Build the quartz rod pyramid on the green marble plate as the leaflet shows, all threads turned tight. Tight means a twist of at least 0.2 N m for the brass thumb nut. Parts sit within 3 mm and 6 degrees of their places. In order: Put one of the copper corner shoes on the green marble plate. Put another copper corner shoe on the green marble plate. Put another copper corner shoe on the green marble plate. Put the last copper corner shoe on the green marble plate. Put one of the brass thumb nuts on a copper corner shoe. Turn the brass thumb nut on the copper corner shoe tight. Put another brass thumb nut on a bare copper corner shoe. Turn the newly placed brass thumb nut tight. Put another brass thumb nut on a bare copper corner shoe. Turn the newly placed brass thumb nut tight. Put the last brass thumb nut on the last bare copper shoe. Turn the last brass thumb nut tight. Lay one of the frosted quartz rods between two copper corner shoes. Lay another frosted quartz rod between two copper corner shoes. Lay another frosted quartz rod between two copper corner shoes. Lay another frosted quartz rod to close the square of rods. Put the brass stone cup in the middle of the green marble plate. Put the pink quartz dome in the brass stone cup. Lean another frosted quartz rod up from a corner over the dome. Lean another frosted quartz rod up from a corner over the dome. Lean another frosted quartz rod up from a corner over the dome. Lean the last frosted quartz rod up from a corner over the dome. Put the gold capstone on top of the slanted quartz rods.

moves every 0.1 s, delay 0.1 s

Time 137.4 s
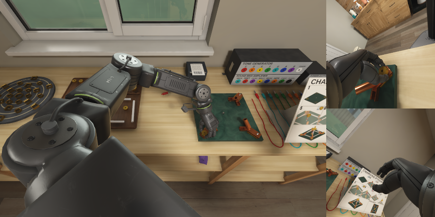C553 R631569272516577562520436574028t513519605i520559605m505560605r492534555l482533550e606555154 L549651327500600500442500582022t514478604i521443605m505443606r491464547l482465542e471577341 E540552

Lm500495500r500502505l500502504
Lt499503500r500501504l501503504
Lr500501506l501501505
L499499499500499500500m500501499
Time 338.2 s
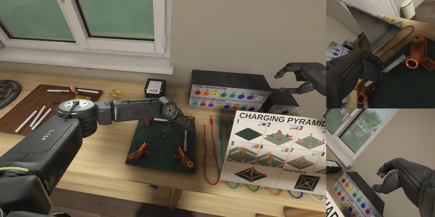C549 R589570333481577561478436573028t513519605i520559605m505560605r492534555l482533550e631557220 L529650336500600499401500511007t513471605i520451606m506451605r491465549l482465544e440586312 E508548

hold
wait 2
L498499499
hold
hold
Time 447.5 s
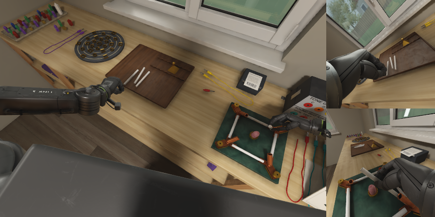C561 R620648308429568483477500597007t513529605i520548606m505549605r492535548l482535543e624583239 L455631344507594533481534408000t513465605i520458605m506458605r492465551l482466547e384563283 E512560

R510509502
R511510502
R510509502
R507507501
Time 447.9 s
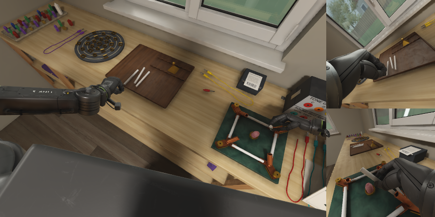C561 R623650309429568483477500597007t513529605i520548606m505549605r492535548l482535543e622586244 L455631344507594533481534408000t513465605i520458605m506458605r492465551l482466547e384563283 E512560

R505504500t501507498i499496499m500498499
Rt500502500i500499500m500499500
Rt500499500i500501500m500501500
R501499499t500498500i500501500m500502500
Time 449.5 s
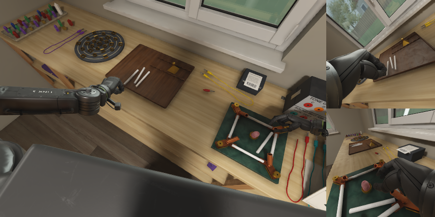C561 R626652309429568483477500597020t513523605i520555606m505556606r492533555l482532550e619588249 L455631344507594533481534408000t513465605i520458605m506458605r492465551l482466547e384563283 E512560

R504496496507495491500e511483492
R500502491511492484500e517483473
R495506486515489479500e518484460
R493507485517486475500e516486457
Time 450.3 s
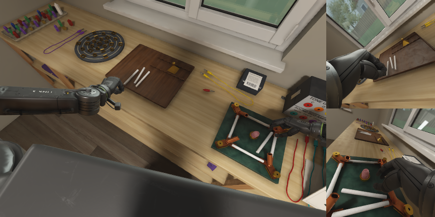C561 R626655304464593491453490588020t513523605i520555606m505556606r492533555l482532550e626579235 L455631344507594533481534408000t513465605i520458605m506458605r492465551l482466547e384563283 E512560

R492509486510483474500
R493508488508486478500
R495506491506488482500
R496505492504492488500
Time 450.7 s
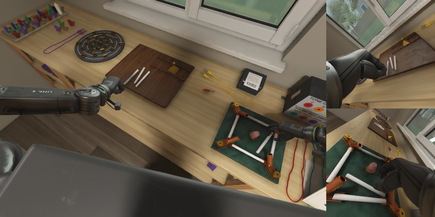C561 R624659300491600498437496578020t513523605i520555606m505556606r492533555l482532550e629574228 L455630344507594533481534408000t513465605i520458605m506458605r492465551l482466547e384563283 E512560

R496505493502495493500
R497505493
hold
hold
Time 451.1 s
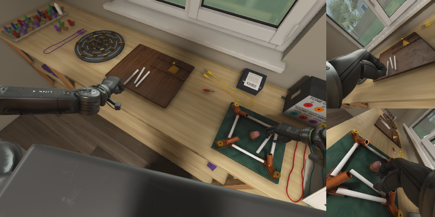C561 R624660299500600500432500574020t513523605i520555606m505556606r492533555l482532550e629572226 L455631344507594533481534408000t513465605i520458605m506458605r492465551l482466547e384563283 E512560

hold
hold
R499508499
R499516499500500499500
R499524499
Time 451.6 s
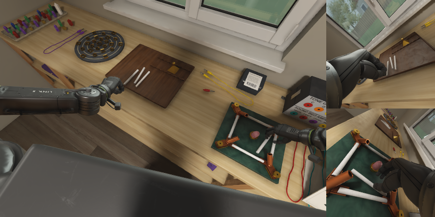C561 R624662298500600500432500574020t513523605i520555606m505556606r492533555l482532550e629573226 L455631344507594533481534408000t513465605i520458605m506458605r492465551l482466547e384563283 E512560

R499526499
R500523499
R500518499t500504500i500496500m501496500
R500511499t500506500i500494500m501494500
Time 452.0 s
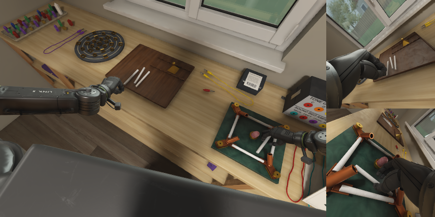C561 R623669298500600500432500574020t513523605i520555606m505556606r492533555l482532550e628577228 L455631344507594533480534408000t513465605i520458605m506458605r492465551l482466547e384563283 E512560

R499506499i500493500
Rt500506500i499493500m500494500
Rt500505499i499493499m500494499
Rt500502499i499497499m499498499
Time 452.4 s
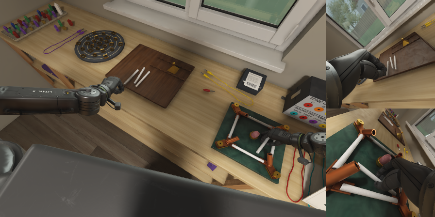C561 R624671298500600500432500574009t513528605i520550606m506550606r492533555l482532550e627579229 L455631344507594533481534408000t513465605i520458605m506458605r492465551l482466547e384563283 E512560

R500502499t500507498i499496498m499497498r500501499l500501499
Rt501510497i499495498m499497498r500500497l500500498
R500501499
R499499499l500500498
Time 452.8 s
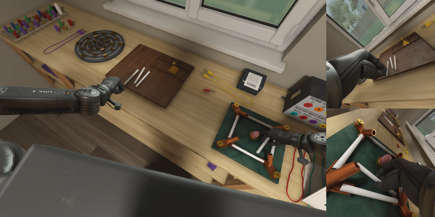C561 R624671298500600500432500574008t513528605i520549606m505549605r492534554l482533549e627579229 L455631344507594533481534408000t513465605i520458605m506458605r492465551l482466547e384563283 E512560

R497496498r500500498l501500498
R494492497
R492487497m500496498r500500498l501500498
R490483496
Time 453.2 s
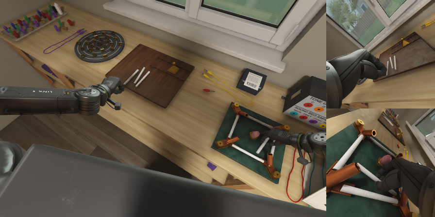C561 R623671298500600500432500574008t512528605i520548606m505549605r492533552l483533547e627579228 L455631344507594533480534408000t513465605i520458605m506458605r492465551l482466547e384563283 E512560

R489482496r500500498
R492487497
R495492498
Rr499501499l500501499
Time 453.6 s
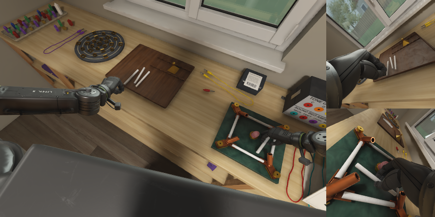C561 R620666297501600500432501574008t513528605i520548606m505549605r492533550l483533545e628575226 L455630344507594533481534408000t513465605i520458605m506458605r492465551l482466547e384563283 E512560

hold
hold
R494496494
R488492489
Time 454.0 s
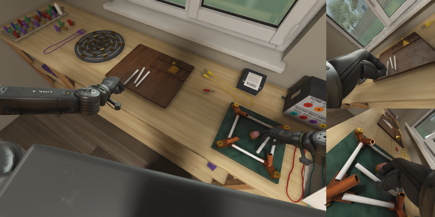C561 R620665297500600500432500574008t513528605i520548606m505549605r492534549l482534544e629574225 L455631344507594533480534408000t513465605i520458605m506458605r492465551l482466547e384563283 E512560

R484489485m500497499r500501499l500501499
R483488484
R487491488
R492494493500500501500
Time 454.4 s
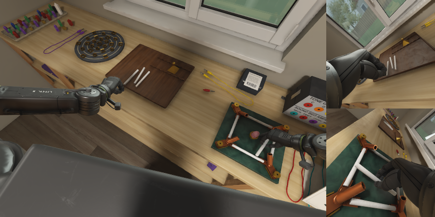C561 R615662293501600500432500574008t512528605i520548606m505549606r492535548l482535544e630570222 L455630344507594533481534408000t513465605i520458605m506458605r492465551l482466547e384563283 E512560

R497493498499500502500
R498489502498502503500
R497484508495506506500
R496481513492510510500
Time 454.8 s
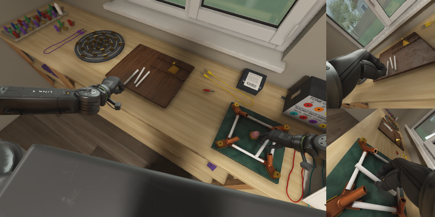C561 R614660292499600499433500574008t512528605i520548606m505549606r492535548l482535544e630569221 L455631344507594533481534408000t513465605i520458605m506458605r492465551l482466547e384563283 E512560

R494479519488514515500
R493478525485517518500
R492478529483519519500e498509524
R491479531481520519500e497510529
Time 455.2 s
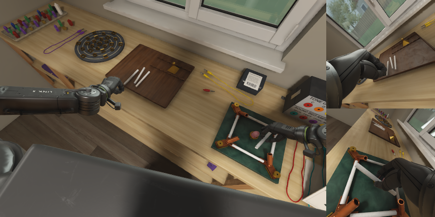C561 R612654298483598487445501583008t512528605i520548606m505549606r492535548l482535544e630569224 L455630344507594533481534408000t513465605i520458605m506458605r492465551l482466547e384563283 E512560

R491481533479520518500
R490483533478519518500
R490484535477519517500
R489486534476518516500
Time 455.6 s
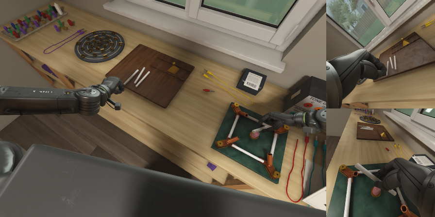C561 R608647309457585471464513592008t512528605i520548606m505549606r492535548l482535544e628574236 L455631344507594533481534408000t513465605i520458605m506458605r492465551l482466547e384563283 E512560

R490488532477516514500
R490490529478513512500
R492493525482510510500
R492495521486508507500
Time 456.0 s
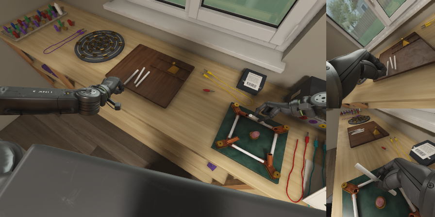C561 R604644318440570460475532592008t512528605i520548606m505549606r492535548l482535544e624578248 L455631344507594533481534408000t513465605i520458605m506458605r492465551l482466547e384563283 E512560

R494498515
R495500510496503502500
R497501505
hold
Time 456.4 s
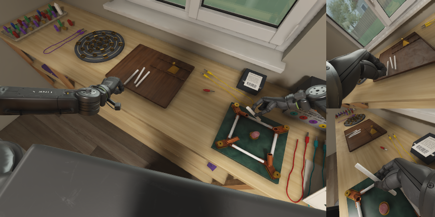C561 R603643322436564458478537590008t512528605i520548606m505549606r492535548l482535544e622579253 L455631344507594533481534408000t513465605i520458605m506458605r492465551l482466547e384563283 E512560

R499500500500500500500
hold
hold
B500499501
B496492506
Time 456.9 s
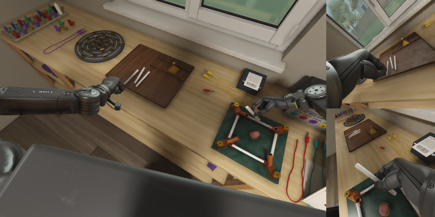C561 R603644323436564458478538590008t512528605i520548606m505549606r492535548l482535544e621580254 L455631344507594533481534408000t513465605i520458605m506458605r492465551l482466547e384563283 E512560

B488480515
B481466526
B476456534
B473451538
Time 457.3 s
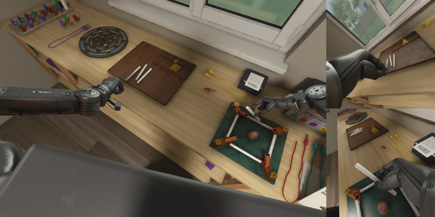C561 R604643322436564458478538590008t512528605i520548606m505549606r492535548l482535544e623579252 L456631343507594533481534408000t513465605i520458605m506458605r492465551l482466547e386563282 E512560

B473451538
B476456534
B482467527
B489481516
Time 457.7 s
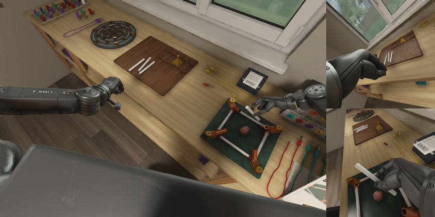C561 R602644324436564458478537590008t512528605i520548606m505549606r492535548l482535544e619580255 L455630345507594533480534408000t513465605i520458605m506458605r492465551l482466547e382563287 E512560

B495491508
B492489509
B484478519
B475465530
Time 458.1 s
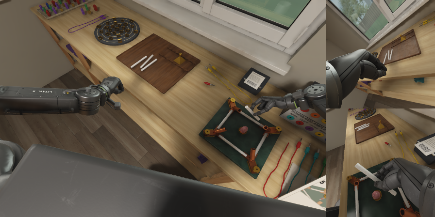C561 R603644322436564457478538590008t512528605i520548606m505549606r492535548l482535544e622579252 L456632343507594533481533408000t513465605i520458605m506458605r492465551l482466547e385563283 E512560

B469456537
B467452539
R501500499 B468454537
B474462532
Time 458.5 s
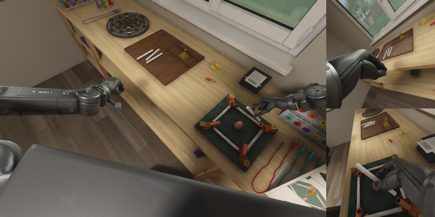C560 R603643323436564458478537590008t512528605i520548606m505549606r492535548l482535544e619580255 L455630344507594534480534408000t513465605i520458605m506458605r492465551l482466547e383563288 E512560

B482474523
B491488511
hold
hold
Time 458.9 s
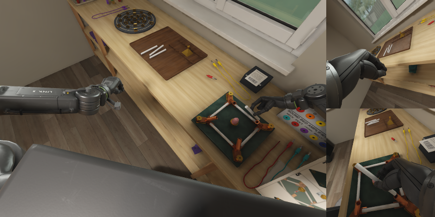C561 R602644324436564458478537590008t512528605i520548606m505549606r492535548l482535544e619580255 L454630345507594533480534408000t513465605i520458605m506458605r492465551l482466547e383563284 E512560

hold
hold
hold
hold
